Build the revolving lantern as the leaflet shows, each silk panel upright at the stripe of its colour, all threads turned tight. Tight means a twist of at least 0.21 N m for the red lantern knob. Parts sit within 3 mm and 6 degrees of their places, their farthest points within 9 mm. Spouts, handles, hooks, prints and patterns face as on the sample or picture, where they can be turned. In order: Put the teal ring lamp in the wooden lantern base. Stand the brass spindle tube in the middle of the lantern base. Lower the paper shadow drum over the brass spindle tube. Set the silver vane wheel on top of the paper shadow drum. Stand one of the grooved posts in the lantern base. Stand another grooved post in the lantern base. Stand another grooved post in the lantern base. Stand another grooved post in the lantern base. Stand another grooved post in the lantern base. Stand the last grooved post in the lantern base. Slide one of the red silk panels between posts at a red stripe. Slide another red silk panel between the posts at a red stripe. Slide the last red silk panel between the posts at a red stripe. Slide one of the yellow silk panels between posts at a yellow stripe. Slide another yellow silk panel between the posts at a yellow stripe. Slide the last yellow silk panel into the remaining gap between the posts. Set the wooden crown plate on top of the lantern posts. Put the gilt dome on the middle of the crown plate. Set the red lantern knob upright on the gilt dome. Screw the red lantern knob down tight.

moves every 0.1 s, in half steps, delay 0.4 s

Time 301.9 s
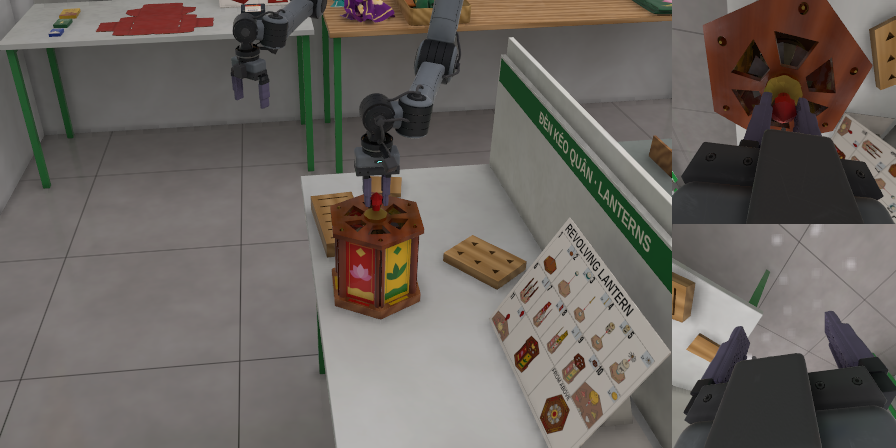C532 R432697743500600500423500563094e474643812 L515701602500600500600500502030e554643673

hold
hold
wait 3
L500500500500496500500
L501500499500464500500
L500500500500424500500
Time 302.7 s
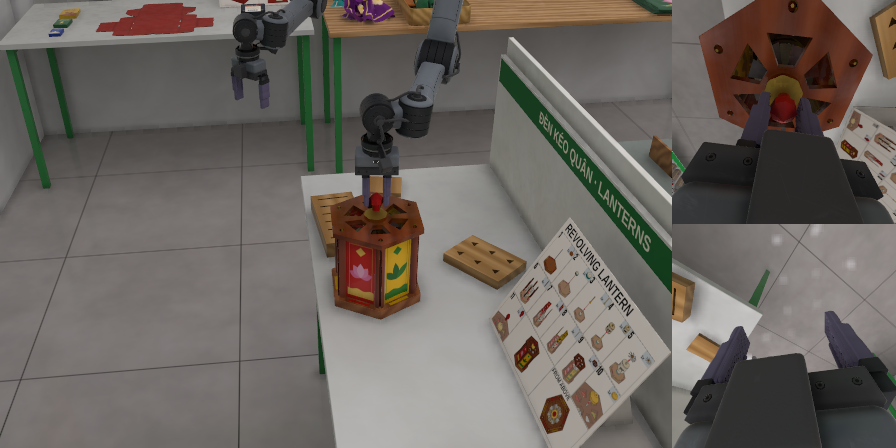C532 R432697743500600500423500563094e474643812 L515701602500600500600500497041e554643672

L500500500500402500500
L500500500500398500500
L500500500500398500500
L499500501500398500500
L499500501500400500500
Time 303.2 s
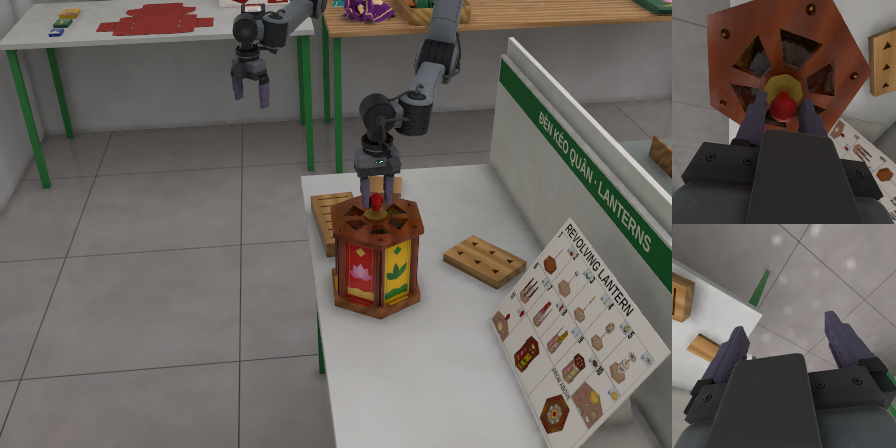C532 R432697743500600500423500563094e474643812 L515701602500600500597500526041e554644674

L500500500499400499500
L500500500499398499500
L500500500500398500500
L500502500500400500500
L501500499500400500500
